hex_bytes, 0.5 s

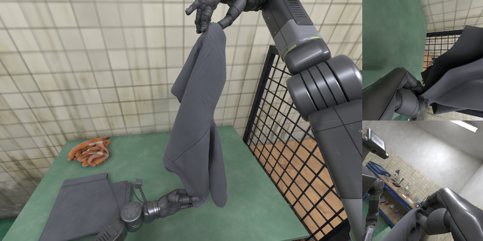R 60 33 396, -54 76 -35, -64 -65 -42, 0, tips 23 47 121, 20 62 125, 6 43 123, -12 49 122, -27 88 110. L 53 538 307, 93 -34 -17, -34 -54 -77, 0, tips 14 -36 124, 22 -49 125, 4 -47 126, -12 -47 122, -28 -88 110. Base. Head -9 34. Camera 1503, 0 57 82, 100 0 0

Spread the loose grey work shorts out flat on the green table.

83875C7B180276E8AEFFF80080080080080080080080080080080080080080080087887877198C6AD94AFFF800800800800800800800800800800800800800800800800800800800800
